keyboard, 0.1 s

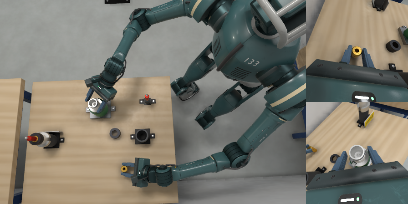R -258 873 196, -52 64 -56, -74 -1 67, 62. L -127 957 -78, -80 60 7, 9 0 100, 30. Base. Camera 999, 0 97 23, 100 0 0

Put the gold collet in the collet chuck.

R> d7 r9 w7 q1 L> x30
